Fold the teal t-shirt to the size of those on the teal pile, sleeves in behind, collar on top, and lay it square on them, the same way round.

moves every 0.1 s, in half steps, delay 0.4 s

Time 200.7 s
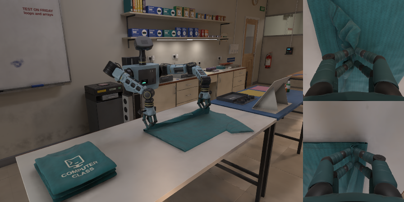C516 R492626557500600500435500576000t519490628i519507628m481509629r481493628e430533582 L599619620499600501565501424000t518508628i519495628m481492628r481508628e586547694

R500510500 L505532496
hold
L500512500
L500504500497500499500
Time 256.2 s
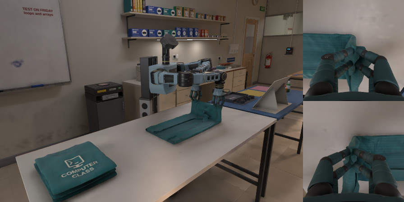C516 R616605593499600499424498435002t518488628i519506627m481507628r481491628e550549559 L583604633498600499576502565002t518511628i519493628m481492628r481508628e620539701

R461458470 L459456471
R461458470497500503500 L459456469
R462458472 L461458468497500503500
R464458472497500503500 L461460470
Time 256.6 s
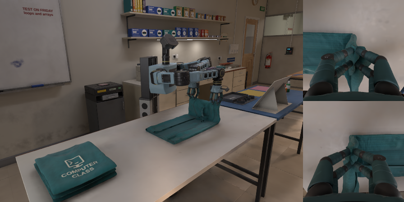C516 R610598588498600498424497435002t518488628i519506627m481507628r481491628e544546554 L577597628497600499576503565002t518511628i519493628m481492628r481508628e617536695

R464462472 L464462472
R464464474 L464462474
R465464475499500503500 L464464474497500503500
R467466475497500503500 L465466475
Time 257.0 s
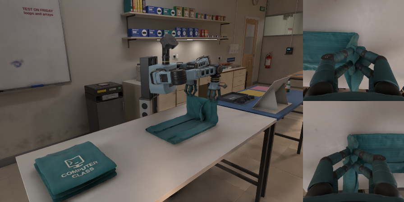C516 R604592583497600497424496435002t518488628i519506627m481507628r481491628e538544551 L571590623496600498576504565002t518511628i519493628m481492628r481508628e614533689

R469468476 L467468477
R472470479497500503500 L470470478
R472472479 L471472480
R473474481499500503500 L473474481498500501500
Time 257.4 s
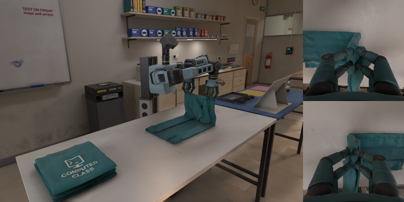C516 R599586578496600496424495435002t518488628i519506627m481508628r481491628e533542549 L565584618495600497576506565002t518511628i519493628m481492628r481508628e610531684

R476476483499500503500 L474476483
R479478486 L479480486497500503500
R482482489 L482482489
L487488493
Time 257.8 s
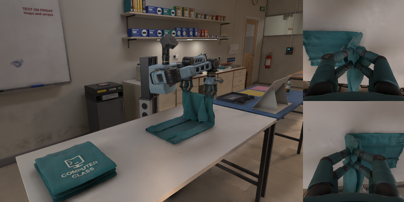C516 R594582575495600495424493435002t518488628i519506627m481508628r481491628e529541548 L561580614494600496576507565002t518511628i519493628m481492628r481508628e606529680

R493492498
hold
hold
hold
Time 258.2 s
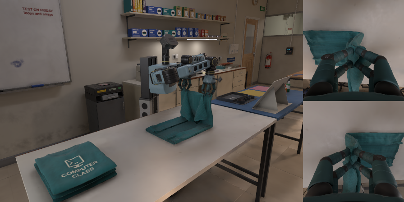C516 R591579572494600495424492435002t518489628i519507627m481508628r481491628e526541547 L558577611493600495576508565002t518511628i519493628m481492628r481508628e604528678

hold
hold
R499500504
L499498504
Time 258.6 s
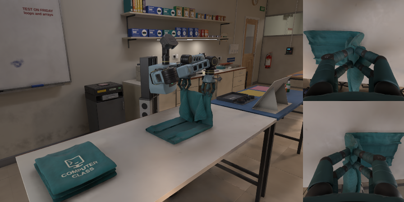C516 R591578572494600495424492435002t518489628i519507627m481508628r481491628e525540546 L557576611493600495576509565002t518511628i519493628m481492628r481508628e603527677

R500498506
R499498504
hold
hold
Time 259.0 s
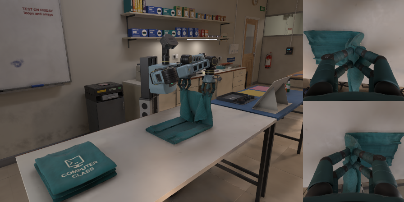C516 R591578572494600495424492435002t518489628i519507627m481508628r481491628e525540547 L557576611493600495576509565002t518511628i519493628m481492628r481508628e603527677

hold
hold
hold
hold
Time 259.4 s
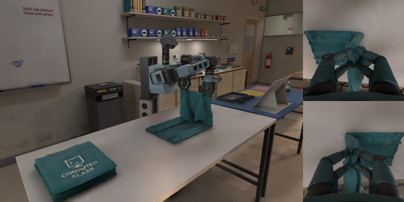C516 R591578572494600495424492435002t518489628i519507627m481508628r481491628e525540547 L557576611493600495576509565002t518511628i519493628m481492628r481508628e603527677

hold
hold
hold
hold
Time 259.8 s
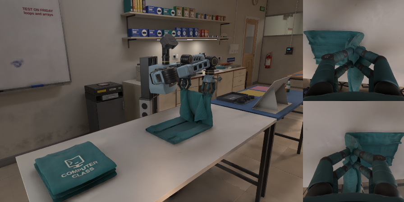C516 R591578572494600495424492435002t518489628i519507627m481508628r481491628e525540547 L557576611493600495576509565002t518511628i519493628m481492628r481508628e603527677

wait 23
R501498504 L499498504
L502498506 B500499500
R504498505 L502498508 B499498500
R504498507 L504500507 B498497500
R505498509 L505500509 B498496500
R508498512 L508500512 B498495500
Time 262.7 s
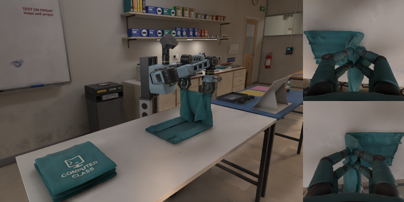C516 R591578572494600495424492435002t518489628i519507627m481508628r481491628e525540547 L557576611493600495576509565002t518511628i519493628m481492628r481508628e603527677

R511500513 L512498513 B497494500
R513500515 L515498514 B497493500
R514498517 L514498517 B497492500
R516498518 L516498518 B496492500
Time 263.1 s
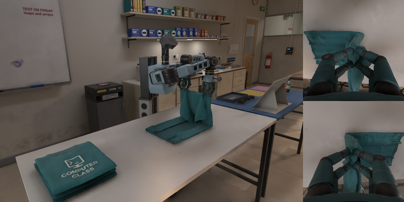C516 R590578572494600495424492435002t518489628i519507627m481508628r481491628e525540546 L557576611493600495576509565002t518511628i519493628m481492628r481508628e603527677

R519498519 L519500519 B495491500
R520498523 L520498523 B495490500
R522498522 L521498525 B495489500
R524498522 L524498524 B495489500
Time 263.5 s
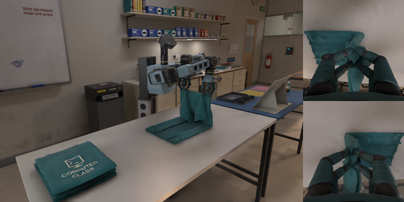C516 R590578571494600495424492435002t518489628i519507627m481508628r481491628e525540545 L557576611493600495576509565002t518511628i519493628m481492628r481508628e602527677

R526498523 L527500525 B495488500
R527498527 L527500527 B494487500
R528498529 L527500527 B494487500
R528498529e534490523 L528498529 B493486500
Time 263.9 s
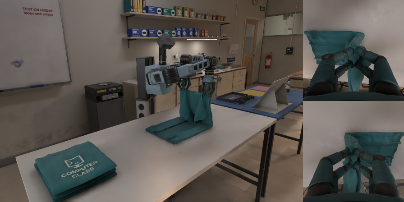C516 R590578571494600495424492435002t518489628i519507627m481508628r481491628e525539544 L556576611493600495576509565002t518511628i519493628m481492628r481508628e601528678

R531498530 L531498530 B493486500
R532498530 L531498532 B493485500
R533498531 L531498532 B493485500
R534498533 L533500531 B493484500
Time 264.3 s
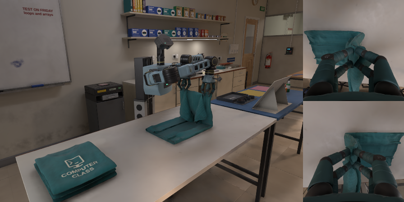C516 R590578571494600495424492435002t518489628i519507627m481508628r481491628e526539542 L556576610493600495576509565002t518511628i519493628m481492628r481508628e600528678

R534500533 L533500531 B493484500
R534498533 L534500533 B493484500
R534500533 L534498533 B492484501
R534498533 L536498533 B492484501
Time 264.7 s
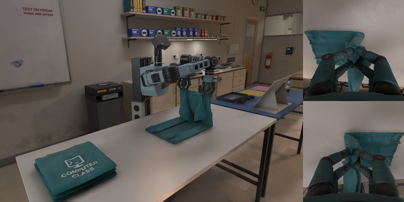C516 R590578571494600495424492435002t518489628i519507627m481508628r481491628e526538541 L556576611493600495576509565002t518511628i519493628m481492628r481508628e598529679

R534498533 L534498533 B492484500
R534498533 L536498533 B493484500
R536500533 L536500533 B493484500
R536500533 L536500533 B493484500
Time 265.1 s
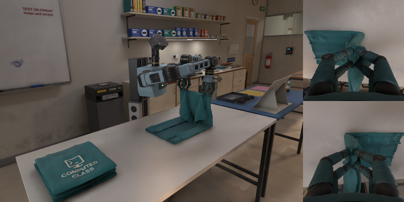C516 R590578571494600495424492435002t518489628i519507627m481508628r481491628e526537541 L556576610493600495576509565002t518511628i519493628m481492628r481508628e595530681

R533500531 L534500533 B492484500
R531498532 L532498534 B493484500
R531498532 L531498532 B493485500
R532498530 L532498530 B493485500
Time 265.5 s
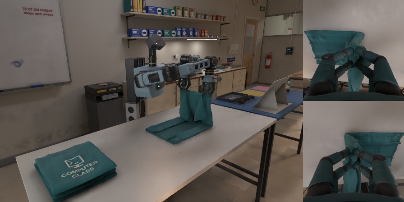C516 R590578571494600495424492435002t518489628i519507627m481508628r481491628e526537541 L556576610493600495576509565002t518511628i519493628m481492628r481508628e591532682

R532500530 L532500530 B493485500
R531498530 L530498528 B493486500
R527498527 L527498527 B494487500
R527498527 L527498527 B494487500
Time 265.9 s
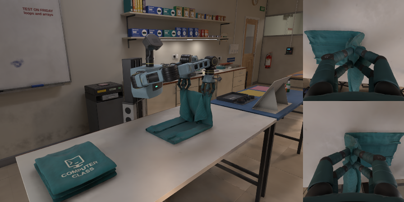C516 R590578571494600495424492435002t518489628i519507627m481508628r481491628e525536542 L556576611493600495576509565002t518511628i519493628m481492628r481508628e587533684

R527500525 L527500527 B494487500
R524500524 L526500523 B494488500
R522498522 L522500522 B495489500
R522498522 L521498521 B495490500
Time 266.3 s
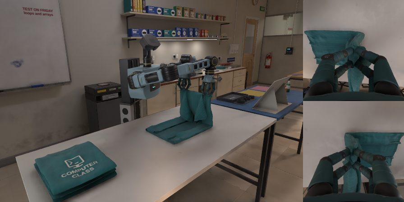C516 R590578571494600495424492435002t518489628i519507627m481508628r481491628e525536544 L556576611493600495576509565002t518511628i519493628m481492628r481508628e583534685

R521498521 L521498521 B496490500
R518500517 L519498519 B496491500
R516498516 L516498516 B496492500
R513500515 L513500515 B496493500
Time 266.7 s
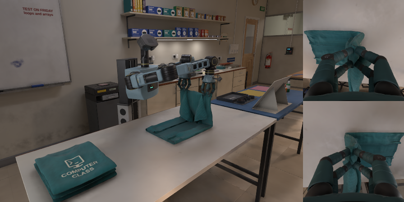C516 R590578571494600495424492435002t518489628i519507627m481508628r481491628e524536546 L557576611493600495576509565002t518511628i519493628m481492628r481508628e579535686

R511498513 L511498515 B497494500
R510498512 L510500512 B498495500
R509500510 L509500510 B498495500
R507500508 L508500506 B499496500
